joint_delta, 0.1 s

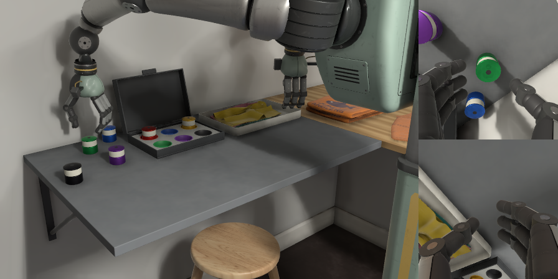R joints 114 25 -112 128 -72 5 42, 416 -106 115, 9 -6 -99, -85 51 -11, 24, tips 0 -21 145, 23 20 147, 0 20 147, -23 19 147. L joints 103 33 -129 51 -68 25 -26, 681 433 86, 6 4 -100, 71 70 7, 59, tips 0 39 145, 23 -38 146, 0 -37 147, -23 -36 147. Torso joints 688. Base. Camera -461 869 479, 75 -56 -35, -61 -79 -1

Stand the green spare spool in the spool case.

R500500500500500500500501t500500500i500500500m500500500r500500500 L500503502506501497503499t500500500i500500500m500500500r500500500 B500500500
